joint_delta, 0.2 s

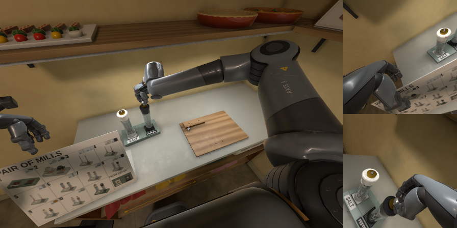R joints 95 53 -98 105 66 -42 57, 630 -7 273, 1 1 -100, 87 50 1, 17, tips 17 30 123, 25 64 124, 6 62 124, -14 43 56. L joints 56 115 -55 114 -79 71 -145, 433 356 337, -34 -9 -94, -90 -26 35, 59, tips 17 -9 124, 27 -85 125, 6 -85 125, -16 -85 121. Torso joints 779. Base. Head -16 47. Camera 127 -22 683, 66 -19 -73, -28 -96 0

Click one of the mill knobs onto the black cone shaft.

R505503504503509495495485t501510497i500494498m500495498r500500501 L500501500501500500500501t500500500i500500500m500500500r500500500 B500500500
